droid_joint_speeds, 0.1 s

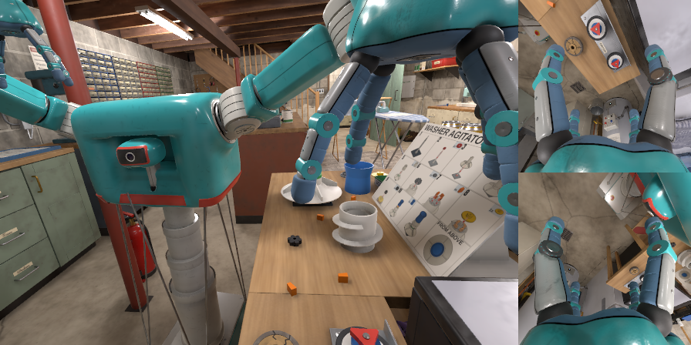R joints 119 36 -47 95 126 -115 11, 286 -50 445, 0 0 -100, 0 100 0, 126, tips 0 -73 123, 72 0 123, 0 72 123, -72 0 123. L joints 118 88 -107 74 114 -98 -63, 459 525 320, 0 0 -100, -35 94 0, 126, tips 0 72 123, 72 0 123, 0 -73 123, -72 0 123. Torso joints 387. Base. Camera 633 467 380, -92 -25 -30, -24 97 -8

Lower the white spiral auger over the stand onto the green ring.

[-0.03, 0.03, 0.01, 0.02, 0.00, 0.00, -0.02, 0.00, 0.000, 0.000, 0.000, 0.000, 0.000, 0.000, 0.000, 0.000, 0.000, 0.000, 0.000, 0.000, 0.00, -0.03, 0.00, -0.01, 0.00, 0.00, 0.02, 0.00, 0.000, 0.000, 0.000, 0.000, 0.000, 0.000, 0.000, 0.000, 0.000, 0.000, 0.000, 0.000, 0.000, -0.273, -0.036, 0.53]
